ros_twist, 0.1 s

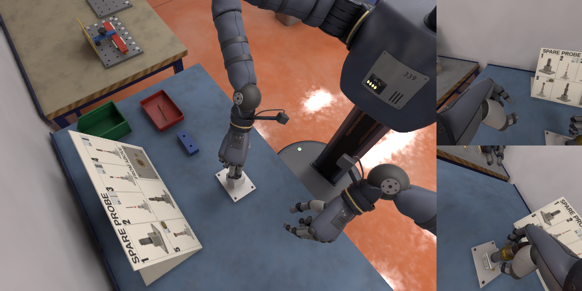R 507 -147 961, 0 -1 -100, 84 54 -1, 37, tips 15 21 124, 24 72 125, 7 73 125, -10 40 66, -22 39 59. L 535 67 1054, 24 -56 -79, -92 -40 0, 13, tips 15 -27 124, 15 -67 126, 7 -43 74, -10 -40 66, -21 -39 60. Base. Camera 768 80 1723, -30 -37 -88, -76 65 -1

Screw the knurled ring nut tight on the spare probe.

right_twist: {linear: {x: 0.007, y: -0.007, z: 0.006}, angular: {x: 0.02, y: 0.03, z: 0.91}}
right_gripper: {position: 0.036}
right_thumb: {thumb_x: 0.000, thumb_y: 0.000, thumb_z: 0.000}
right_index: {index_x: 0.000, index_y: 0.000, index_z: 0.000}
right_middle: {middle_x: 0.000, middle_y: 0.000, middle_z: 0.000}
right_ring: {ring_x: 0.000, ring_y: 0.000, ring_z: 0.000}
right_little: {little_x: 0.000, little_y: 0.000, little_z: 0.000}
left_twist: {linear: {x: 0.000, y: 0.000, z: 0.000}, angular: {x: 0.00, y: 0.00, z: 0.00}}
left_gripper: {position: 0.013}
left_thumb: {thumb_x: 0.000, thumb_y: 0.000, thumb_z: 0.000}
left_index: {index_x: 0.000, index_y: 0.000, index_z: 0.000}
left_middle: {middle_x: 0.000, middle_y: 0.000, middle_z: 0.000}
left_ring: {ring_x: 0.000, ring_y: 0.000, ring_z: 0.000}
left_little: {little_x: 0.000, little_y: 0.000, little_z: 0.000}
cmd_vel: {linear: {x: 0.000, y: 0.000}, angular: {z: 0.00}}
